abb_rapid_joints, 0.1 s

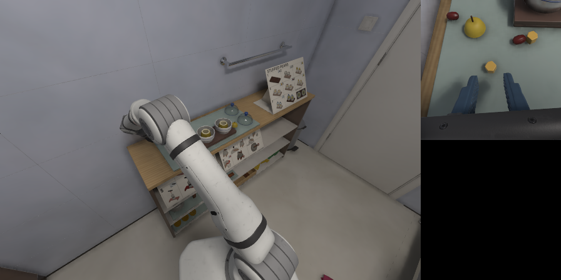R joints -36 50 78 -46 62 -63, 666 264 869, 37 -52 -77, -82 -58 0, 34. Torso joints 437. Camera 5 137 1472, 71 -11 -70, -16 -99 0
MoveAbsJ [-36.0,49.7,77.7,-46.0,62.3,-63.5], vmax, fine, tool0;
g_MoveTo 33.8;
Set_torso [436.9];

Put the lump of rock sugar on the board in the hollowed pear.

MoveAbsJ [-35.3,50.1,77.8,-46.4,61.6,-63.7], vmax, fine, tool0;
